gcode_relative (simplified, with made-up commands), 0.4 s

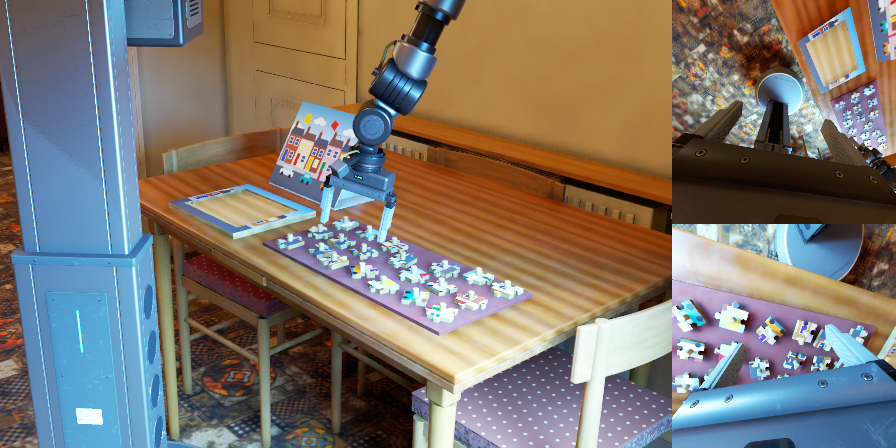R 54 -463 888, 5 17 -98, 35 92 17, 110. L 316 27 1257, 0 0 -100, 0 -100 0, 110. Base. Camera -1392 -494 1420, 94 4 -34, 5 -100 1

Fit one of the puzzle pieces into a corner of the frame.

T1 G91 G1 X-40.1 Y-40.5 Z14.3 A-6.1 B2.3 C0.8 S110.0
